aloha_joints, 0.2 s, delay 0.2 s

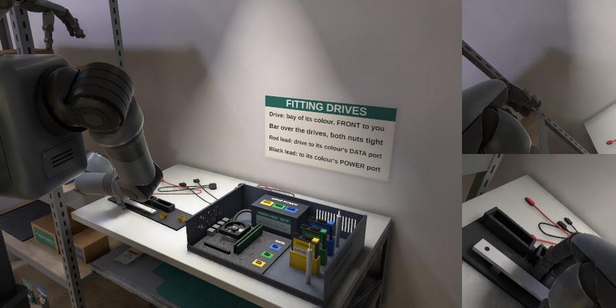R joints 36 -1 -68 61 -9 -77 96, 555 86 26, 7 -4 -100, 94 -33 8, 35, tips 17 21 124, 26 73 125, 6 72 125, -15 74 121. L joints 55 70 -6 136 72 -101 50, 485 187 591, 26 0 -97, -95 20 -26, 96, tips 17 13 122, 29 -106 123, 6 -107 125, -18 -107 121. Torso joints 743. Base. Camera -485 -655 636, 89 30 -34, 31 -95 -3
[0.958, 1.216, -0.105, 2.374, 1.254, -1.757, 0.879, 1.00, 0.017, 0.013, 0.122, 0.029, -0.106, 0.123, 0.006, -0.107, 0.125, -0.018, -0.107, 0.121, 0.628, -0.022, -1.179, 1.071, -0.163, -1.352, 1.670, 0.37, 0.017, 0.021, 0.124, 0.026, 0.073, 0.125, 0.006, 0.072, 0.125, -0.015, 0.074, 0.121, 0.743, 0.000, 0.000, 0.000]

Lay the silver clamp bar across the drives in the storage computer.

[0.959, 1.216, -0.106, 2.374, 1.254, -1.757, 0.879, 1.00, 0.017, 0.013, 0.122, 0.029, -0.106, 0.123, 0.006, -0.107, 0.125, -0.018, -0.107, 0.121, 0.631, -0.009, -1.175, 1.078, -0.153, -1.328, 1.646, 0.23, 0.017, 0.028, 0.124, 0.026, 0.066, 0.125, 0.006, 0.064, 0.124, -0.015, 0.068, 0.121, 0.743, 0.000, 0.000, 0.000]
